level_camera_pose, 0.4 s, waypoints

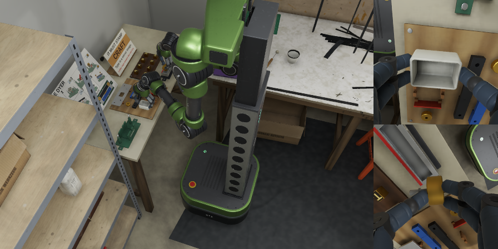R -184 1466 1492, 0 100 0, 66 1 -75, 15, tips 0 -16 145, 12 16 146, -12 16 146. L -297 1511 1239, 1 100 2, -95 0 31, 52, tips 0 34 145, 12 -35 147, -12 -35 146. Base. Camera 2369, -3 81 58, 100 4 0
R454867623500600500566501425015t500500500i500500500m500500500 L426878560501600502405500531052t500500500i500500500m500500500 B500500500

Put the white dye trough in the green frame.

R454866623500600500566501425000t500514495i500488495m500488495 L417866544499600502405500468037t500480494i500519496m500519496
